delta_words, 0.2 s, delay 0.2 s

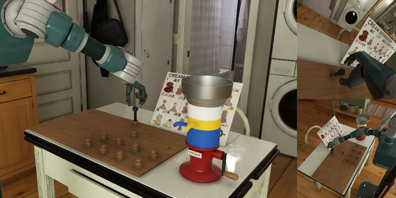R -58 428 1439, -1 100 -1, 86 1 51, 48, tips 15 15 124, 24 78 126, 6 78 126, -10 40 66, -22 39 60. Camera 1329, 0 27 96, 100 -2 0

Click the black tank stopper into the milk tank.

R down 8 near 1 close 7t500506500i500494500m500494500r500500500l500501500
